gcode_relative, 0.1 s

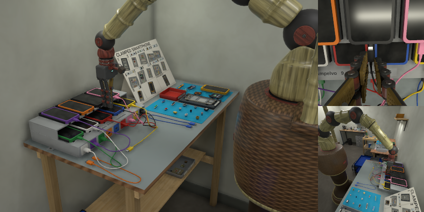R 785 -9 114, 0 -1 -100, 1 -100 1, 11. Base. Camera -38 994 662, 45 -80 -40, -87 -50 1

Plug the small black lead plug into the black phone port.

G91 G1 X1.7 Y-0.3 Z0.1 A0.0 B0.0 C0.0 S0.0
